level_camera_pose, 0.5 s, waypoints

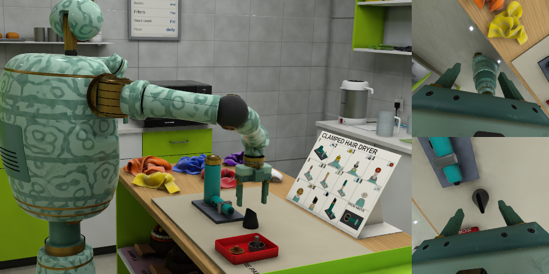R 163 547 1612, -1 100 -1, 92 1 39, 78. L -342 360 2016, -1 100 0, 85 0 -53, 86. Base. Camera 647, 1 21 98, 100 -3 0
R541637653499600499592501539078 L414590754499600500585500447086 B500500500

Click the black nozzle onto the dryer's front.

R541654653500600499592500538078
